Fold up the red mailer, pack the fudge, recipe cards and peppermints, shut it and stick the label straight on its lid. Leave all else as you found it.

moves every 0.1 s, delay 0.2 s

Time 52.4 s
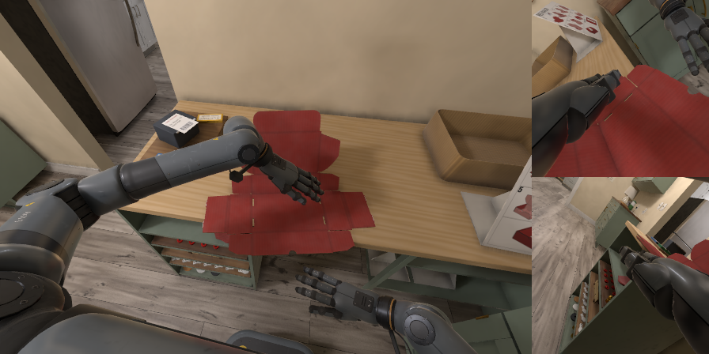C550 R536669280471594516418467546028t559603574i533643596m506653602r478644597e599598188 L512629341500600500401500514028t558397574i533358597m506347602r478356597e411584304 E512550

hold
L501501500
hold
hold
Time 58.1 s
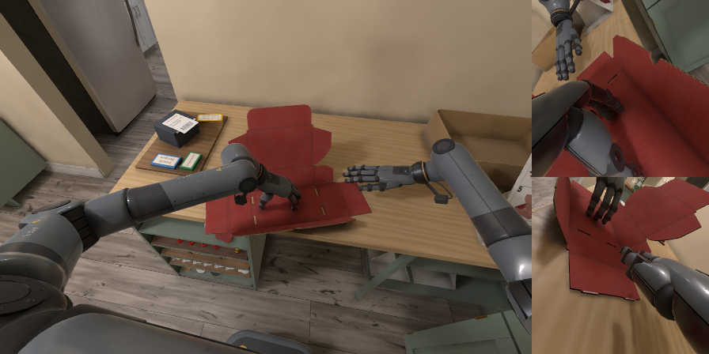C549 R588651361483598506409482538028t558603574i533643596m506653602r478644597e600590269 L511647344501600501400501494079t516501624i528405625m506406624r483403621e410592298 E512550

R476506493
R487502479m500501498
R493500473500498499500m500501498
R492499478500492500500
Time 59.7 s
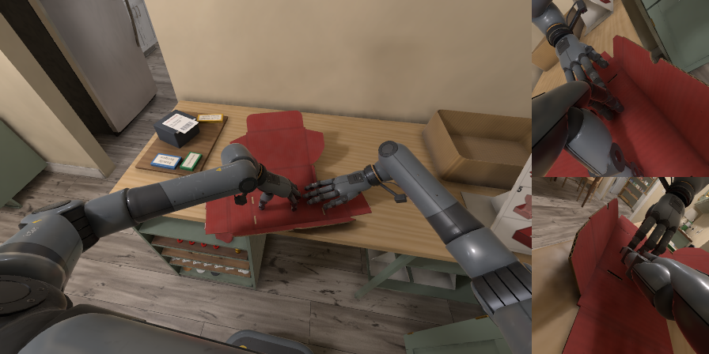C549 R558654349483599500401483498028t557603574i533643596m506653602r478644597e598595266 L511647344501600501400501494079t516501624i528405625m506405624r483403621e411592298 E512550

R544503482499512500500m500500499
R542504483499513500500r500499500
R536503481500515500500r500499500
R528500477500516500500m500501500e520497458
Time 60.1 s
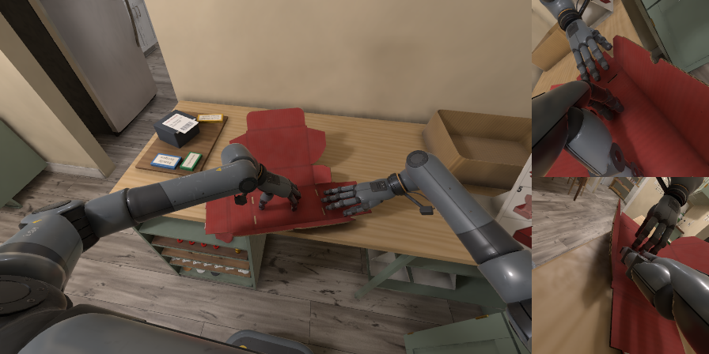C549 R577654340483599502402483514028t557603574i533643596m506653601r478645597e607595253 L511647344501600501400501494080t516501624i528405625m506406624r483403621e410592298 E512550

R521499472500515500500r500499500e518495454
R515500466500512500500m500500501r500499500e514494452
R509501459500508500500m500499501r500503496e511492451
R504501453m500500499e509489451
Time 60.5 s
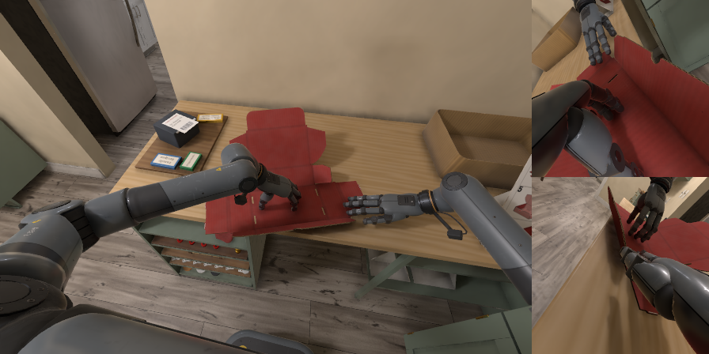C549 R586654330484599506407483533028t557603574i533643596m506654601r479641602e615593233 L511647344501600501400501494080t516501624i528405625m506406624r483403621e410592298 E512550

R499502449e507486453
R494502452m500500499
R486503461m500499501
R476503478
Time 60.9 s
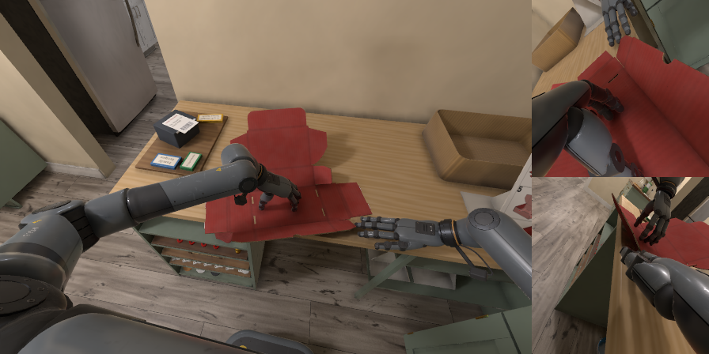C549 R587654306484599507409483538028t557603574i533643596m506654600r478641601e618587211 L511647344501600501400501494081t515502624i528405625m506405624r483403621e410592298 E512550

R471504494m500500501 L498506500
R473504508
R479502518
R488501526
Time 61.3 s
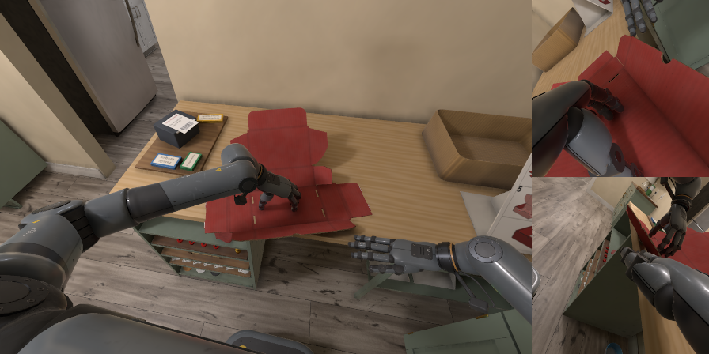C549 R576655302484599507409483538028t557603574i533643596m506653601r478641601e617588208 L511647344501600501400501494081t515502624i528405625m506405624r483403621e411592298 E512550

R494500531500497500500r500499500
R496499533500492500500r500503496
R497498533500488501500
R497498534500486501500r499506492
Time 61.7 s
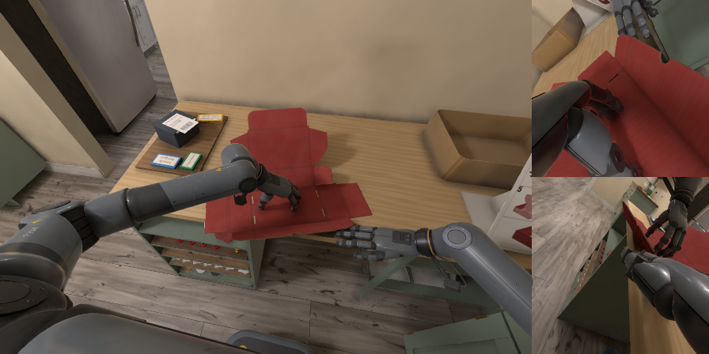C549 R572656312484599506408483534028t557603574i533643596m506653602r479639603e615593221 L511647344501600501400501494081t515502624i528405625m506405624r483403621e410592298 E512550

R495498533500485500500r499507491
R490498530500483500500m500500499r499507491
R489499524500485500500m500500499r499506491
R492499513m500501498r499506491
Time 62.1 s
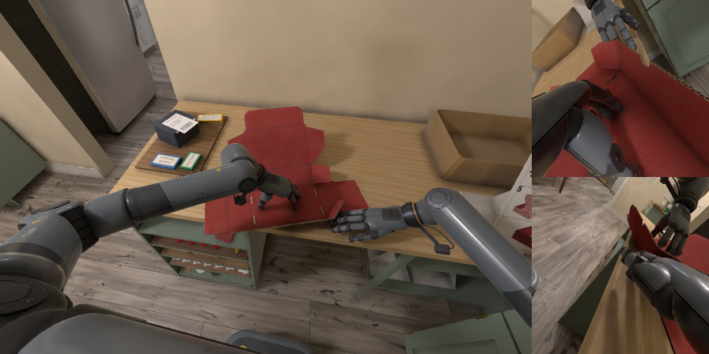C549 R570655327483599501402483509027t557603574i533643596m506651604r479641602e611596242 L510647344501600501400501493082t516504624i528405625m506405624r483403621e410592298 E512550

R496499504500499500500m500503496r499506490
Rm500503497
Rm500503497r499504491
Rm500503497r500502494
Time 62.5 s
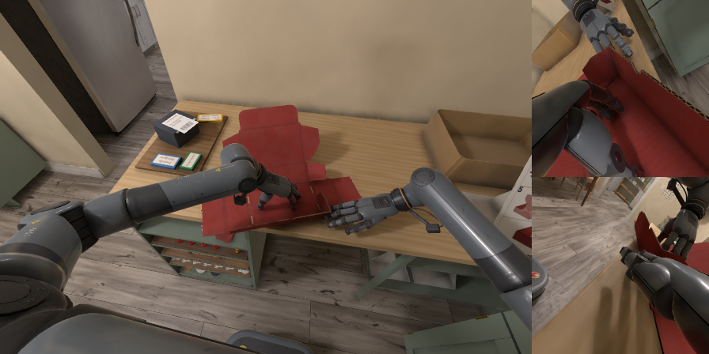C549 R569655330483599500401483502026t557603574i533643596m506650604r478644597e609596247 L510647344501600501400501493082t516504624i528405625m506405624r483403621e410592298 E512550

R496499505500497500500m500504495r500503495
R491499514500490501500m500505494
R486500523500485501500r500503497
R484501526500483500500m500506494r500502498
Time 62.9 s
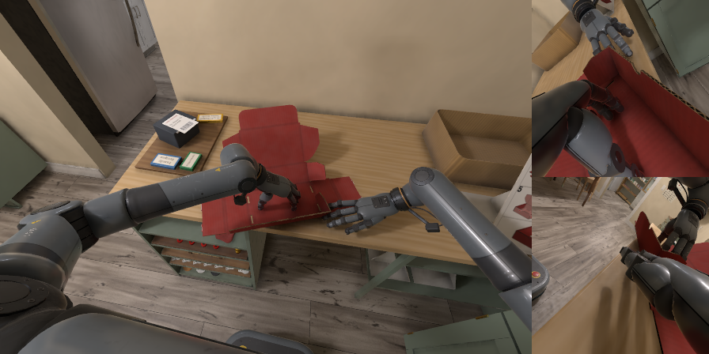C549 R567655333483599499402483495027t557603574i533643596m506651604r478645593e607596253 L510647345501600501400501493082t516504624i528405625m506406624r483403621e410592298 E512550

R482500520500485500500r500502499
R478500506500491500500m500504495r500501500
R477501495r500501500
R483502487m500503496r500501500
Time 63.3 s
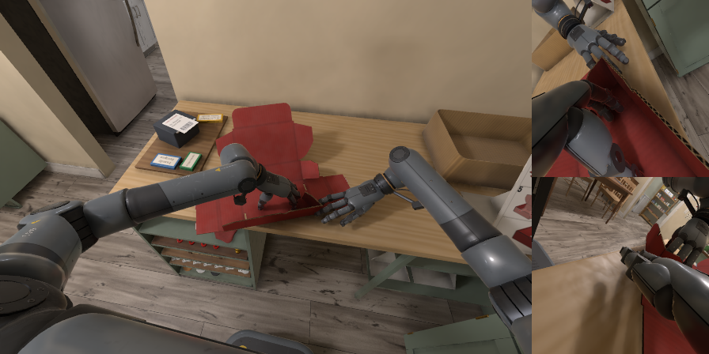C549 R562655340483598496405482475028t557603574i533643596m506653601r478645593e599594266 L510647344501600501400501493080t516504624i528405625m506409624r483403621e410592297 E512550

R488500487m500504495r500501500
R493491496r500501501
R497479504m500503495
R498469508r500501500 L500505500
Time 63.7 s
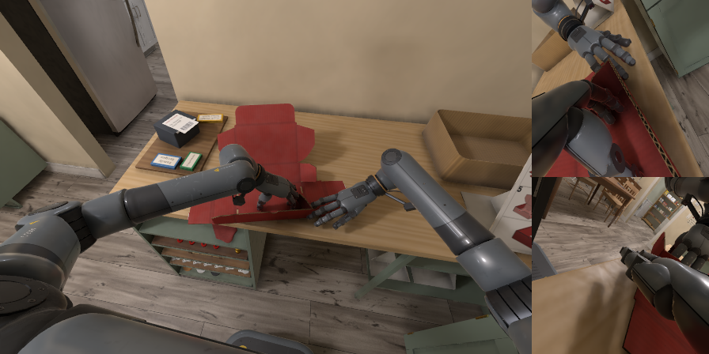C549 R557654336482598496405482476028t557603574i533643596m506654601r478643596e600595263 L510647344501600501400501494080t516504623i528405625m506411624r483403621e410592298 E512550

R498464507m500503495 L501502497
R498462506m500503497r500502498e508486505 L504495493499499501500
R498465502500503500500m500503497r500503497 L508491486499498501500t501499500
R496475493500510497500m500498503r500501499 L514492477500497501500t501501500i500499500
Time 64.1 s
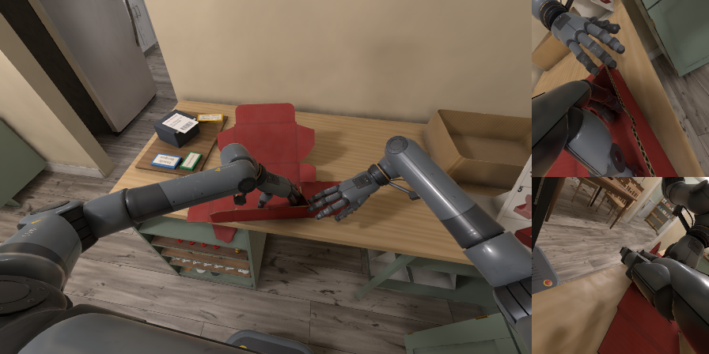C549 R557639339484599496405483474029t557603574i533643596m506656597r478644597e603591265 L511647342501600500400501493081t516503624i528405625m506405625r483403621e410592297 E512550

R492481485500516495500m500497504 L517498470500496500500
R491482482499517495500r500499501 L515503471500496500500t500501500
R491482483500517495500m500498502 L509505475
R490483485500517495500m500499501 L501506480500503500500
